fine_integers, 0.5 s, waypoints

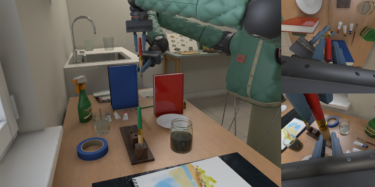R 742 -61 248, 74 52 -43, 58 -82 0, 16. L 741 -62 337, -1 0 -100, 94 -34 -1, 21. Base. Camera 1076 780 439, -34 -88 -32, -93 38 -4
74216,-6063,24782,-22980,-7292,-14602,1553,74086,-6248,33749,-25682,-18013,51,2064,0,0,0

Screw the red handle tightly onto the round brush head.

74240,-6053,24779,-22973,-7310,-14628,0,74120,-6209,33810,-12716,-28704,0,2064,-4,1,4
